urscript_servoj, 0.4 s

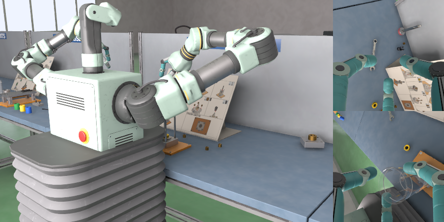R joints 120 35 -95 117 -68 52 -25, 392 37 276, 1 72 -70, -2 -70 -72, 52, tips 0 -29 145, 34 15 146, -33 15 146. L joints 150 82 -111 115 -130 110 5, 444 481 309, 66 11 -75, 73 13 67, 42, tips 0 29 147, 26 -15 147, -25 -14 147. Torso joints 247. Base. Camera -643 -917 504, 71 66 -24, 67 -74 -2
servoj([2.0980, 0.6196, -1.6618, 2.0476, -1.1870, 0.9082, -0.4401]) # right
rq_move(161) # right
set_thumb([0.000, -0.029, 0.145]) # right
set_index([0.034, 0.015, 0.146]) # right
set_middle([-0.033, 0.015, 0.146]) # right
servoj([2.6194, 1.4381, -1.9346, 2.0123, -2.2680, 1.9183, 0.0797]) # left
rq_move(179) # left
set_thumb([0.000, 0.029, 0.147]) # left
set_index([0.026, -0.015, 0.147]) # left
set_middle([-0.025, -0.014, 0.147]) # left
set_torso([0.247])
set_base([0.000, 0.000, 0.0000])

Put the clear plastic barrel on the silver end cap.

servoj([2.0524, 0.6123, -1.6627, 2.0799, -1.2055, 0.8518, -0.4336]) # right
rq_move(188) # right
set_index([0.022, 0.013, 0.144]) # right
set_middle([-0.022, 0.013, 0.144]) # right
servoj([2.6200, 1.4382, -1.9343, 2.0133, -2.2681, 1.9188, 0.0799]) # left
rq_move(180) # left
set_middle([-0.025, -0.014, 0.146]) # left
set_base([0.000, 0.000, -0.0003])
